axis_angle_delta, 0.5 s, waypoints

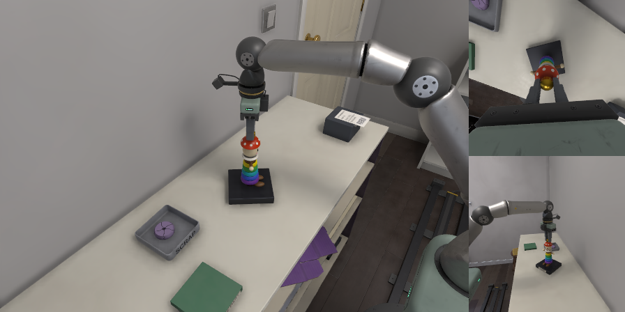R 650 105 221, 0 0 -100, 52 -86 0, 25. Camera 243 680 701, 49 -60 -63, -79 -62 -2

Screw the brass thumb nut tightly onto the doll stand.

position: 0.0 0.1 0.0; rotation: 0.00 0.00 -1.00 63.1; gripper: 1.4
